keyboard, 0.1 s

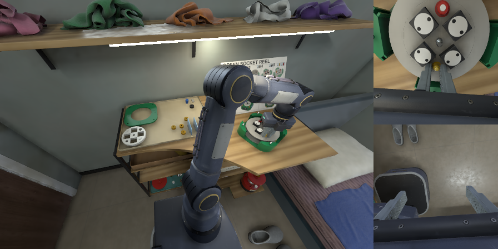R 420 468 -350, 0 100 0, 20 0 -98, 110. L 382 470 372, 0 100 0, 99 0 -12, 15. Base. Head 78 47. Camera 1309, 0 73 68, 100 0 0

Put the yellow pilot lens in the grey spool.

L> z10
